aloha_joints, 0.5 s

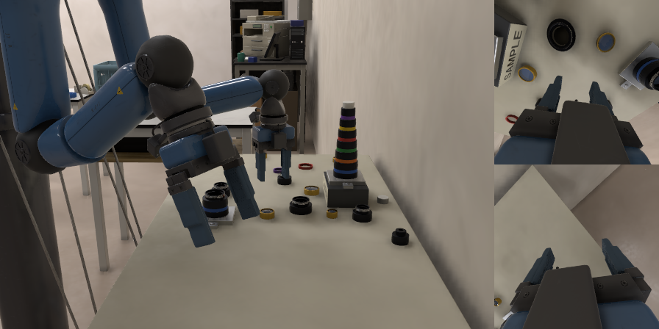R joints 30 -8 132 0 -100 0, 395 -399 207, 37 -21 -91, -50 -87 0, 94. L joints -3 2 101 0 -103 -64, 446 193 77, 0 0 -100, -92 -39 0, 55. Torso joints 760. Base. Camera 468 -1015 480, -7 95 -30, 100 7 -1
[-0.058, 0.034, 1.771, 0.005, -1.806, -1.113, 0.58, 0.526, -0.135, 2.310, 0.001, -1.739, -0.004, 1.00, 0.760, 0.000, 0.000, 0.000]

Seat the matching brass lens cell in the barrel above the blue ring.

[0.044, 0.183, 1.558, -0.002, -1.739, -0.563, 0.58, 0.526, -0.135, 2.310, 0.001, -1.740, -0.004, 1.00, 0.760, 0.000, 0.000, 0.000]
